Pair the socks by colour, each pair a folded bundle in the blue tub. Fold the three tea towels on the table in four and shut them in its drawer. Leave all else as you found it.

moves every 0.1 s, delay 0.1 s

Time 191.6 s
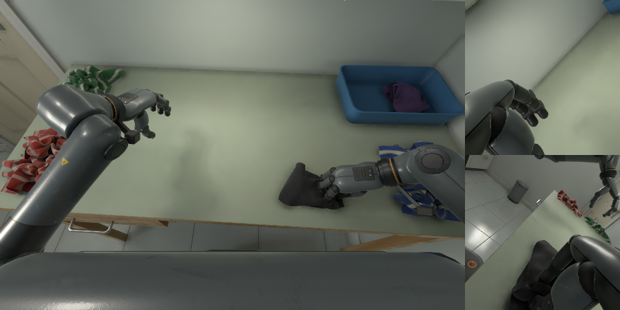C561 R565637296484599502402484509003t517530622i524549624m506550625r487548621e618577212 L450609338506599516465517408054t517489623i527418625m506418624r484418621e395602239 E500560

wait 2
R501501500
R500497500
R497491501m500490495
R494484502500499500500
R493480502
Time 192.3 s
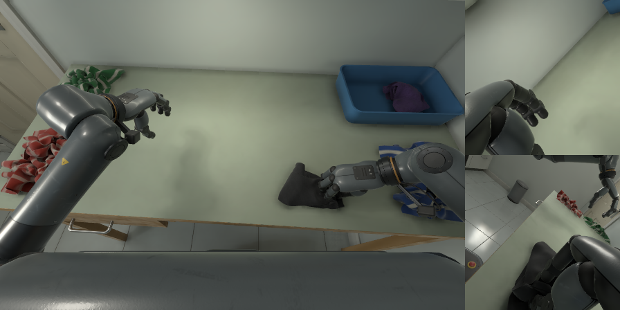C561 R564634296484599502402484509002t517531622i524549624m506549625r487548621e618576213 L450609338506599516465517408054t517489623i527418625m506418624r484418621e394602239 E500560

R494479503500499500500
R495480505500499501500
R496481507500500502500
R497482509500500502500
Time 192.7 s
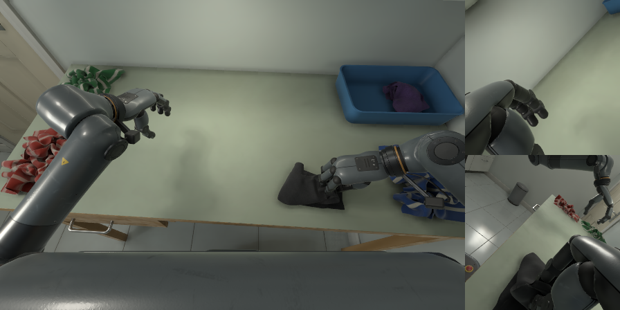C561 R562625298483599502402483508002t517531622i524549624m506549625r487548621e619575215 L450609338506599516465517408054t517489623i527418625m506418624r484418621e394602239 E500560

R497481510500500502500
R497482512500500502500e505498513
R498483513500500502500
R499487510
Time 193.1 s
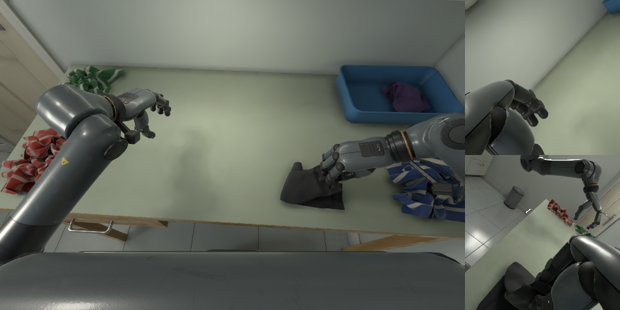C561 R560616303480598502402480508002t517531622i524549624m506549625r487548621e621575220 L450609338506599516465517408054t517489623i527418625m506418624r484418621e394602239 E500560

R500492506500500501500
R500497503
hold
hold
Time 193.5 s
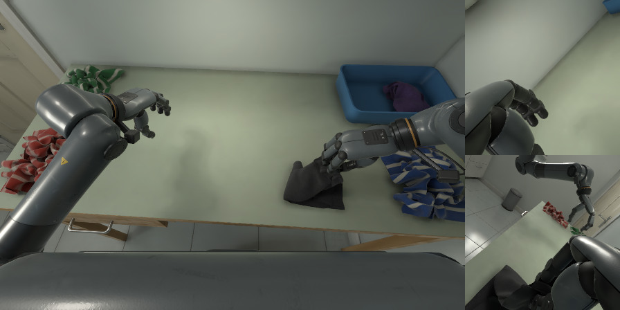C561 R560614305480598502402479508002t517531622i524549624m506549625r487548621e621575222 L450609338506599516465517408054t517489623i527418625m506418624r484418621e394602239 E500560

hold
R502501498500500501500
R506504495500499501500
R511509492500499502500
R514513490500499502500
